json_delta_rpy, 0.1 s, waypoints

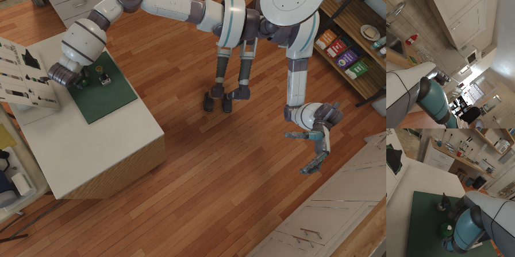R 372 -953 53, 0 0 -100, -100 -5 0, 56, tips 22 20 153, 30 96 155, 6 96 155. L 791 33 360, 29 -95 -5, -95 -29 -11, 119, tips 21 13 152, 30 -130 154, 6 -130 154. Base. Camera 971 -439 1070, -33 9 -94, -3 99 11

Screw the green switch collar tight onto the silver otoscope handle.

{"right": {"position": {"x": 1.4, "y": 0.2, "z": -8.7}, "rotation": {"roll": -0.3, "pitch": 0.0, "yaw": 0.1}, "thumb": {"thumb_x": 0.0, "thumb_y": 0.7, "thumb_z": 0.4}, "index": {"index_x": -0.2, "index_y": -1.0, "index_z": 0.2}, "middle": {"middle_x": 0.0, "middle_y": -0.8, "middle_z": -0.1}}, "left": {"position": {"x": -0.2, "y": 0.0, "z": 0.1}}, "base": {"forward": -0.4, "left": 0.0, "turn_left": 0.0}}
